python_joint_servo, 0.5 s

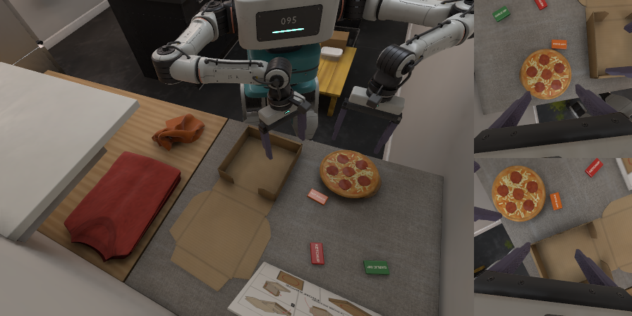R joints 96 24 -92 101 91 -83 48, 456 -39 116, 11 10 -99, 49 -87 -3, 116. L joints 96 48 -91 108 92 -82 33, 471 173 125, 13 -13 -98, -47 -88 6, 116. Torso joints 337. Base. Camera 961 -132 770, -58 -8 -81, 2 99 -11
right.servo_j([1.677, 0.427, -1.600, 1.764, 1.587, -1.447, 0.835])
right.gripper.move(0.116)
left.servo_j([1.676, 0.831, -1.580, 1.880, 1.613, -1.437, 0.568])
left.gripper.move(0.116)
torso.move(0.337)
base.move(0.000, 0.000, 0.000)

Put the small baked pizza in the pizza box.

right.servo_j([1.640, 0.155, -1.589, 1.485, 1.594, -1.459, 0.462])
left.servo_j([1.664, 0.824, -1.588, 1.746, 1.664, -1.432, 0.079])
